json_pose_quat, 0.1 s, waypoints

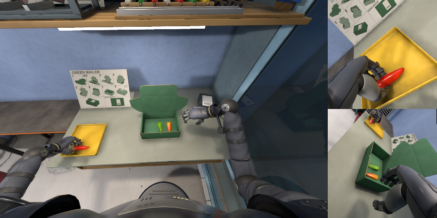R 478 -163 164, 19 5 -98, 21 97 9, 50, tips 15 14 124, 21 79 125, 4 80 125, -13 80 122, -27 82 109. L 382 539 22, 0 0 -100, -100 -6 0, 24, tips 15 -26 124, 21 -65 126, 4 -64 126, -13 -59 122, -27 -62 109. Base. Head 0 50. Camera 127 0 703, 64 0 -77, 0 -100 0
{"right": {"position": [0.478, -0.163, 0.164], "rotation": [0.094, 0.109, 0.989, 0.034], "gripper": 0.050, "thumb": [0.015, 0.014, 0.124], "index": [0.021, 0.079, 0.125], "middle": [0.004, 0.080, 0.125], "ring": [-0.013, 0.080, 0.122], "little": [-0.027, 0.082, 0.109]}, "left": {"position": [0.382, 0.539, 0.022], "rotation": [0.000, -0.727, 0.687, 0.001], "gripper": 0.024, "thumb": [0.015, -0.026, 0.124], "index": [0.021, -0.065, 0.126], "middle": [0.004, -0.064, 0.126], "ring": [-0.013, -0.059, 0.122], "little": [-0.027, -0.062, 0.109]}, "base": [0.000, 0.000, 0.000], "head": [-0.001, 0.874]}

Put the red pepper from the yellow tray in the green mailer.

{"right": {"position": [0.478, -0.163, 0.165], "little": [-0.027, 0.081, 0.109]}, "left": {"position": [0.376, 0.533, 0.066], "gripper": 0.009, "thumb": [0.016, -0.036, 0.122], "index": [0.021, -0.059, 0.124], "middle": [0.004, -0.061, 0.124]}, "base": [0.001, 0.000, 0.001], "head": [0.002, 0.871]}
